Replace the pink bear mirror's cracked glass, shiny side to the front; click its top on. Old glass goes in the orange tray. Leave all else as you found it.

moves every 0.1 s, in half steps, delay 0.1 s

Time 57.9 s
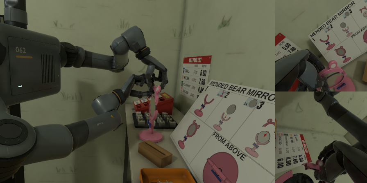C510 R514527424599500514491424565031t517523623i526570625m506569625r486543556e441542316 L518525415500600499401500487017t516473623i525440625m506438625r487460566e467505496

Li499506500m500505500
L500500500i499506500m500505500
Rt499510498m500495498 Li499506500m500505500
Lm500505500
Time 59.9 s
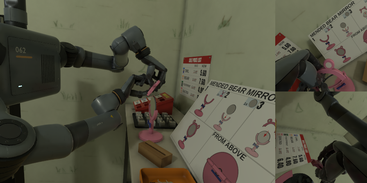C510 R514527424599500514491424565023t517528622i525568624m506566623r486543556e441542316 L518525415500600499401500487000t516462622i524452624m506454622r487458557e467505496

Li499515493m500508495r500499500
Ri500499500
hold
Rt500498500i500501500m500502499
R498498501t500492501i501509500m500509500r500499502
R496498501t500490501i501512500m500510501r500499505
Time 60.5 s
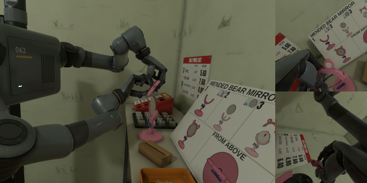C510 R514527424599500514491424565025t517527622i526569624m506568623r486543556e441542316 L518525415500600498401500487000t516462622i524452624m506454622r486457557e467505496

R496498501t500491501i501509500r500498506
Ri500503500m500504501r500498506
Rt500497501r500499505
Rr500500504
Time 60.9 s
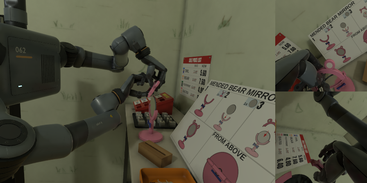C510 R513527424599500514491424565045t516517623i526579624m506577624r487540563e440542316 L518525415500600499401500487000t516462622i524452624m506455621r486457557e467505496

R490500498
R480500498
R476500496 Lt504477490i499514494m500507496
R478500495
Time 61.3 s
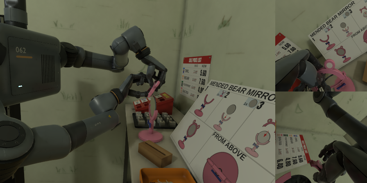C510 R511527423599500514491424565046t516516624i526579624m506578624r487540566e439544315 L518525415500600499401500487000t516462622i524452624m506455621r486457557e467505496

R479500496
R476500496 Lt505476490m500508496
R475504492
R474508487
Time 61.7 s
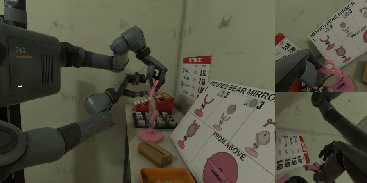C510 R505527422599500514491424565046t516516624i526579624m506578624r487540567e436545313 L518525415500600499401500487000t516461622i524452624m506455622r486457557e467505496

R472514479 Lm500508495
R467518472
R471518474
R478514482
